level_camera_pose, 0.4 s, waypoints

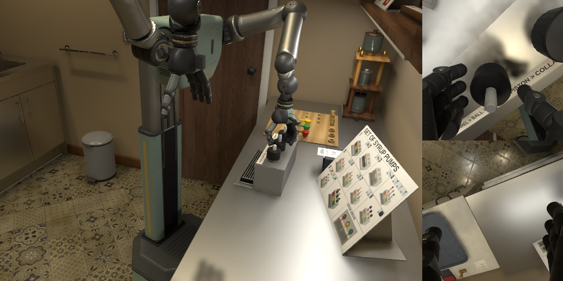R -57 306 826, 0 100 0, 58 0 82, 126, tips 0 -75 145, 23 74 147, 0 74 147, -23 74 147. L 297 602 1233, -1 100 1, -93 0 -36, 64, tips 0 41 145, 23 -40 147, 0 -41 147, -23 -39 146. Base. Camera 1626, 2 44 90, 100 -3 0
R486577456500600500558500582126t500500500i500500500m500500500r500500500 L574651558499600501407500464064t500500500i500500500m500500500r500500500 B500500500

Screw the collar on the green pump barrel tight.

R486576457500600500558500582126 L574637557499600501417500445063m500501500
